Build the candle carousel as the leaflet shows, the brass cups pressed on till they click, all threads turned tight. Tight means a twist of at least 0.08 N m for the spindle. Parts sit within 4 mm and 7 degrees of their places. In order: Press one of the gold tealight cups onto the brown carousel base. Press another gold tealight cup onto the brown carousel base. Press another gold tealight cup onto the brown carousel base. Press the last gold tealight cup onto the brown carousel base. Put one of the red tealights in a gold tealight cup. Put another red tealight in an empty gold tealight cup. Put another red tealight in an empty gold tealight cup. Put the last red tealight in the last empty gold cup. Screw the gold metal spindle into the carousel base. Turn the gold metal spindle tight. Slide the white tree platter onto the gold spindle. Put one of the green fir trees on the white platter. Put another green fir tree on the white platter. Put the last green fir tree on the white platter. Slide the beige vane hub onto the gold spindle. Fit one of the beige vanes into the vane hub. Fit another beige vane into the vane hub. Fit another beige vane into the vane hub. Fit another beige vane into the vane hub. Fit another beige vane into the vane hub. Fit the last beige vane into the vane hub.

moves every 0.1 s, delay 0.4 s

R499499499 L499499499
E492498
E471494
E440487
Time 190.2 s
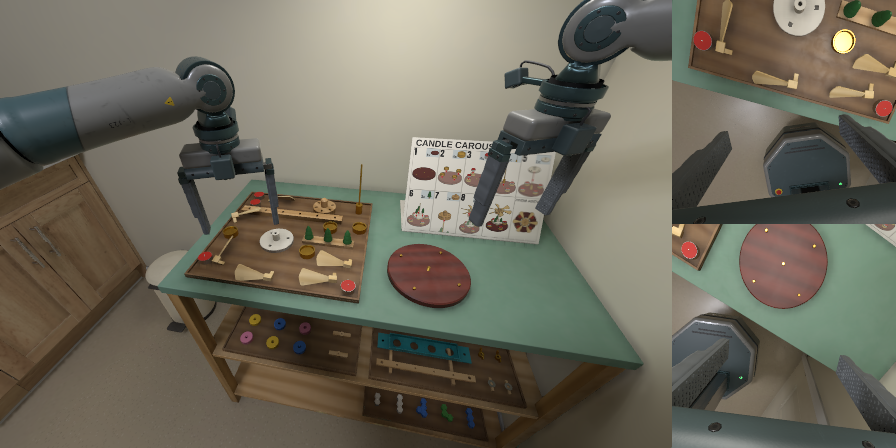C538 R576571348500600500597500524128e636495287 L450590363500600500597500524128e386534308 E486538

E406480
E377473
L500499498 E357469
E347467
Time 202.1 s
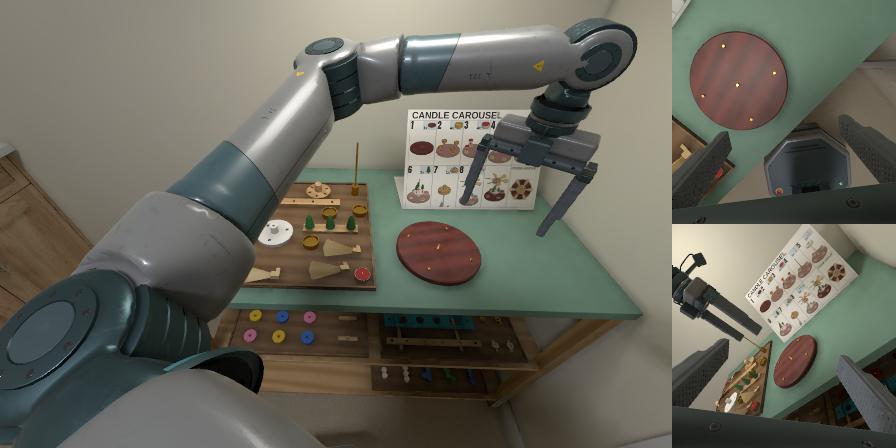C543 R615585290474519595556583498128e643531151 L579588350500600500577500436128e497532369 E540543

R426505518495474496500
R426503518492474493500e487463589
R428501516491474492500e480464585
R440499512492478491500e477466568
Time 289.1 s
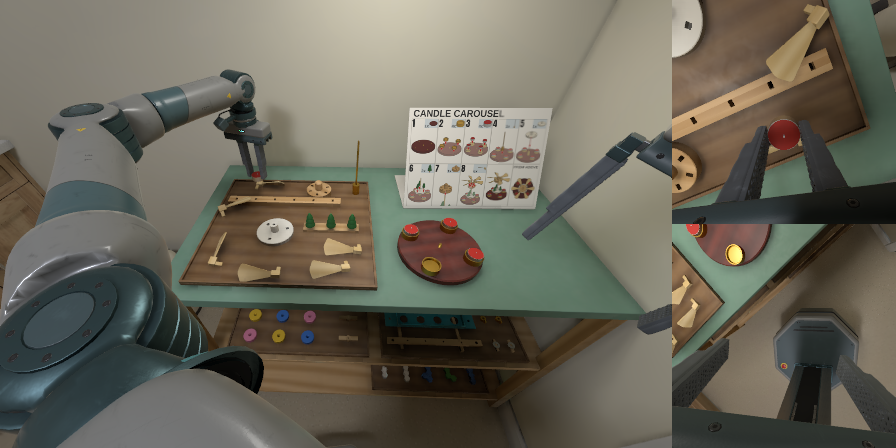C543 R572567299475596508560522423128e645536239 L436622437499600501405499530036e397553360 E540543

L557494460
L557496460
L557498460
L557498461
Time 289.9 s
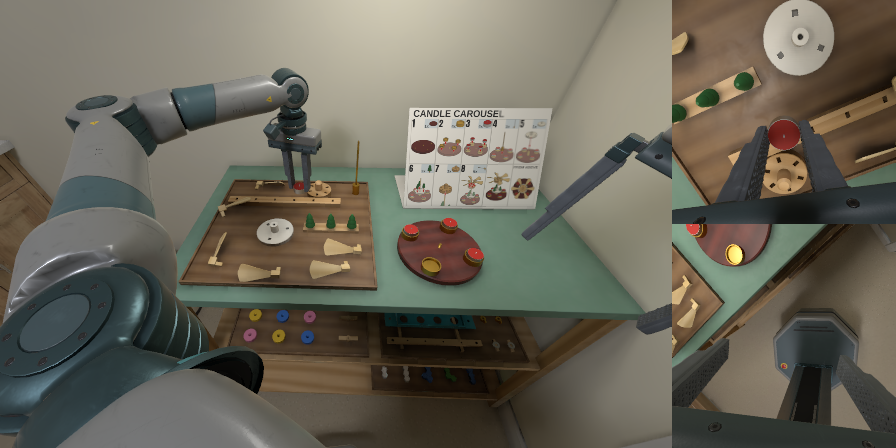C543 R572567299475596508560522423128e645536239 L476616411500600501405499530036e403551364 E540543

L556499460
L557499461
L557501461
L556502461
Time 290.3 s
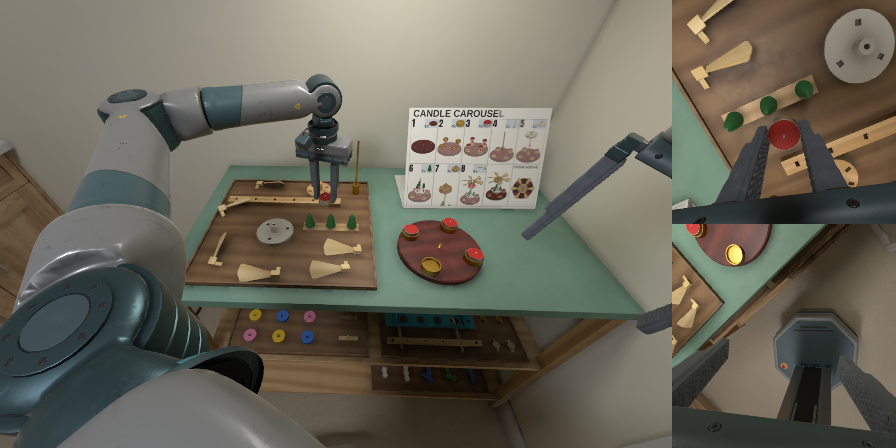C543 R572567299475596508560522423128e644536239 L494616398499600500405499530036e413551369 E540543

L556504460e553498511
L556505460
L556507461
L555508462
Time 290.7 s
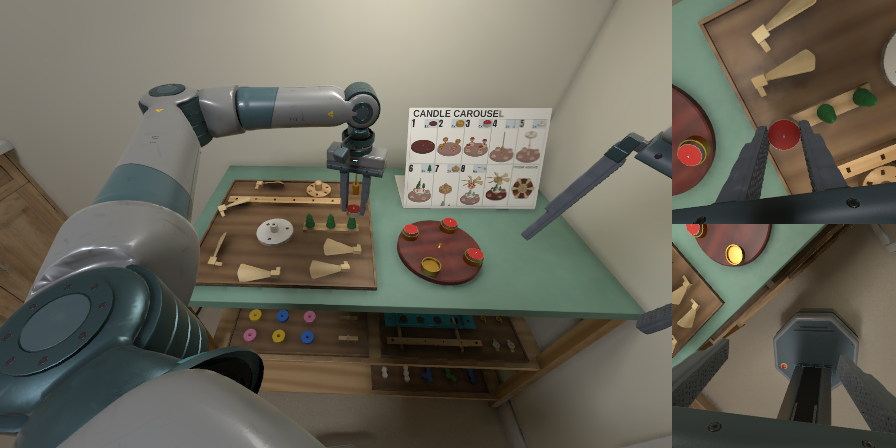C543 R572567299475596508560522423128e644536239 L513617385499600500405499530036e427550374 E540543

L554512461
L553513462
L549513465
L544513469
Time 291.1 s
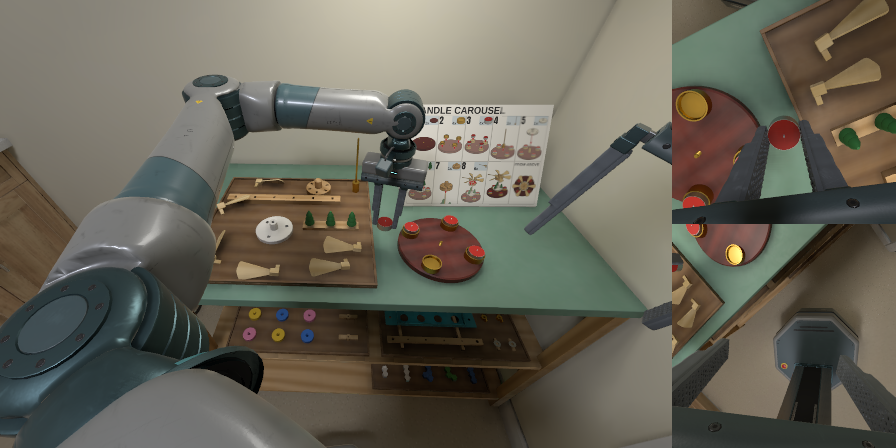C543 R572564299475596508560522423128e644534240 L532616373499600500405499530036e445547377 E540543

L533511476
L524507483
L513504490
hold
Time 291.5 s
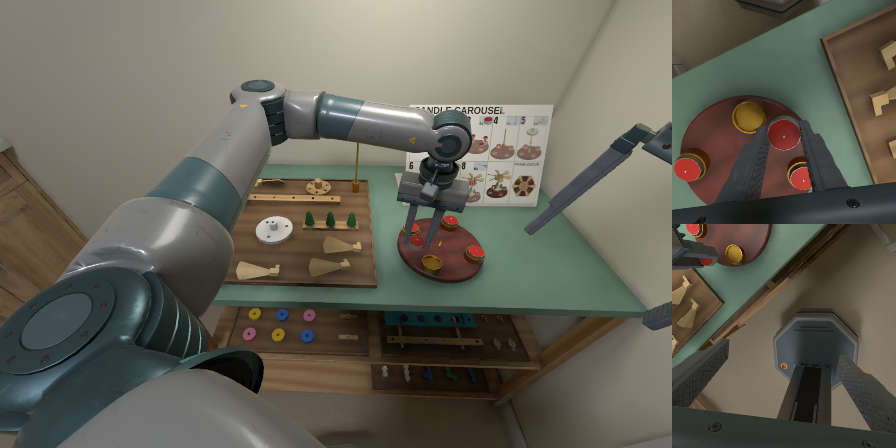C543 R572565299475596508560522423128e644534240 L549621361499600500405499530036e464549378 E540543

hold
hold
hold
hold
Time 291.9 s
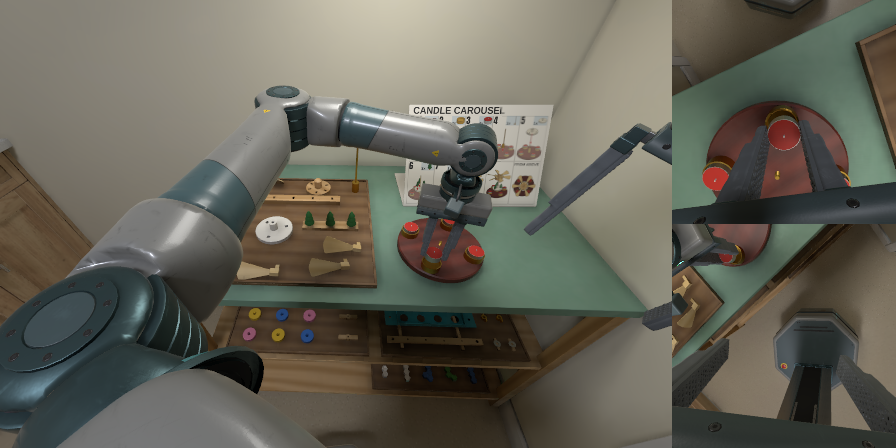C543 R572565299475596508560522424128e644534240 L557624356500600500405500530036e475551377 E540543

hold
L498499500
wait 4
L501501499
L501503498
